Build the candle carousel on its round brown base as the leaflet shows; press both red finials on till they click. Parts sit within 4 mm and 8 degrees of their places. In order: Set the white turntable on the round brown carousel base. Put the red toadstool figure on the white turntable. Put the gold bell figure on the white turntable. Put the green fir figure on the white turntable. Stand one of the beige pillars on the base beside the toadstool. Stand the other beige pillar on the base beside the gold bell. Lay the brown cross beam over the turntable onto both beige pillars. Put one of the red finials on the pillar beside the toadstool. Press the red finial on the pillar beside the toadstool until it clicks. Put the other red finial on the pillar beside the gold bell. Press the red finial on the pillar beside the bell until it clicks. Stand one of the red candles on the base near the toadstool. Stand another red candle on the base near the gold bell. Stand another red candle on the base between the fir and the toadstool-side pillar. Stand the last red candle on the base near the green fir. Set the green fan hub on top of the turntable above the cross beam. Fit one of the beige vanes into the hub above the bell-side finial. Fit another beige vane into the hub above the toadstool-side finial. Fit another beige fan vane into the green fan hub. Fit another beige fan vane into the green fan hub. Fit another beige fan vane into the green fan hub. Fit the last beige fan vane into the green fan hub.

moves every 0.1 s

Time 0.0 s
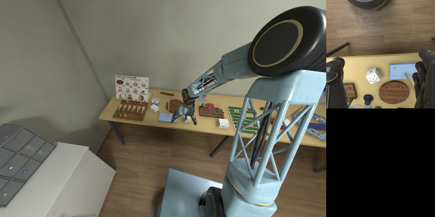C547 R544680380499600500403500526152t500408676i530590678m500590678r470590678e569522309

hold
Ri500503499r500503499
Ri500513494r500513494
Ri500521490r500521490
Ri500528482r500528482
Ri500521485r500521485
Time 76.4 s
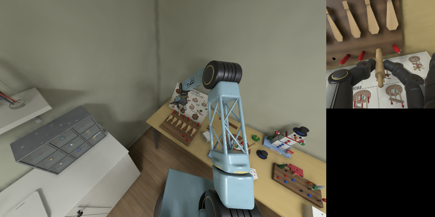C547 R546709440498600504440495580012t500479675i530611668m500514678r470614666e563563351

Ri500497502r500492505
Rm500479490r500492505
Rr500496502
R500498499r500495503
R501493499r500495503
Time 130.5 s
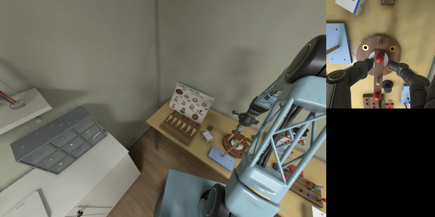C547 R652690368502600501566498575030t500472676i530624657m500526678r470624657e601532312

Rt500505500m500494500
hold
Rt500505500m500494500
Rt500505500m500494500
Rt500505500m500494500
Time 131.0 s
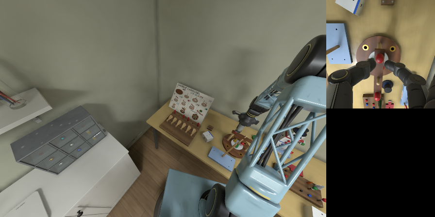C547 R652690368502600501566498575016t500479676i530624657m500517678r470624657e601532312

Rt500505500m500494500
Rt500505500m500494500
Rt500505500m500494500
Rt500505500m500494499
Rt500505500m500495499
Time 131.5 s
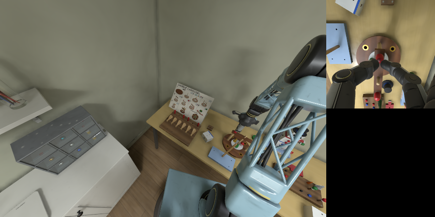C547 R652690368502600501566498575000t500485676i530624657m500509678r470624657e601532312

Rt500505500
Rt500505500m500498500
R501503500t500503499m500495498
R502507501t500505497i500494505m500491496r500494505
R502510501t500503499i500493506m500493498r500493506
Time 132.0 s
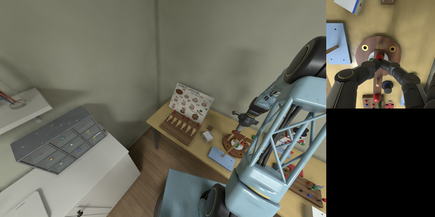C547 R653692369502600501566498575000t500488676i530621660m500507678r470622660e602533313

R501510501t500503499m500494498
R500510500i500498501r500495504
R500513500t500505498i500502498m500491496r500498501
R500514500i500504497
R500515499i500506495
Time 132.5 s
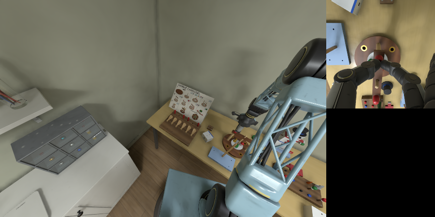C547 R653693369502600501566497575000t500488675i530614666m500509678r470616664e603535315

hold
hold
R499510499
R499506499
R500499500
R500493500
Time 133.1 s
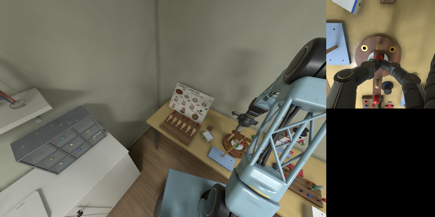C547 R653693369502600501566498575000t500488675i530615665m500508678r470616663e602534314

R500493500i500505496m500491497
Rt500505498m500491497
Rt500506498m500490496r500499501
Rt500507497i500502498m500489495
Rr500498501
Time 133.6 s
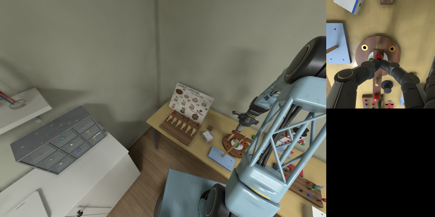C547 R653691369502600501566498575000t500488676i530618663m500507678r470616664e602533313

Rt500501498i500503497m500496497r500501499
Rt500491500m500510500r500506495
Rt500484500m500519500r500509493
Rt500485501m500519501r500508494
hold
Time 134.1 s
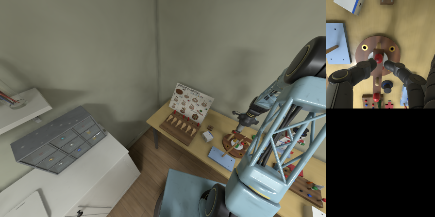C547 R653691369502600501566498575021t500477676i530616665m500521678r470623658e602533313

hold
hold
R500501499
R499507499t500499500
R498514498
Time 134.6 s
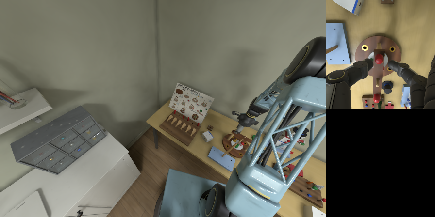C547 R653693369502600501566498575032t500472676i530616665m500527678r470625657e602534314

R499515499
R499512499
hold
R500502500
hold
hold
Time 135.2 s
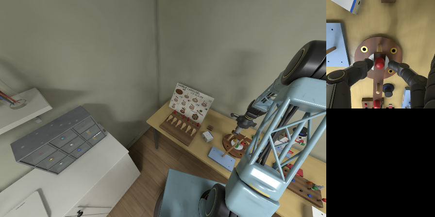C547 R652697368502600501566498575032t500471676i530616665m500527678r470625657e604536316

Rt500503500i500509492m500498500
Rt500506500m500494500
hold
Rt500506500m500494500
Rt500506500m500494500
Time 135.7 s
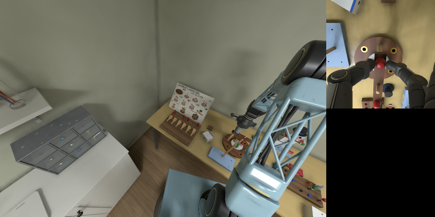C547 R652697368502600501566498575020t500477676i530620661m500521678r470625657e604536316

Rt500506500m500494500
Rt500502499i500504496m500496499
Rt500504498i500502498m500492497r500497502
Rt500507496i500497502m500487494r500493506
Ri500494505r500492507
Rt500509497i500493505m500487495r500492506
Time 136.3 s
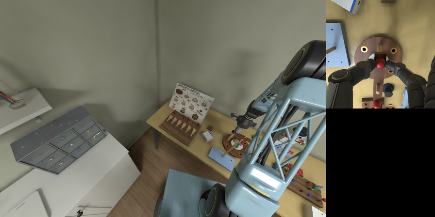C547 R652697368502600501566498575017t500478676i530615666m500519678r470620661e604536316

R500498500i500495503r500492506
R500496500i500496503r500492506
Ri500494504r500492505
Ri500493504r500492505
Ri500497502r500495503
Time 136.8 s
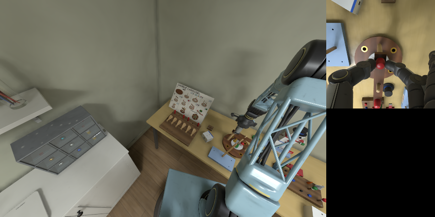C547 R652696368502600501566498575017t500479676i530606671m500519678r470607671e604536315

Ri500498501r500494503
Ri500497501r500494503
R500501500i500498501
R500503500i500497501r500495502
Ri500496502r500495502
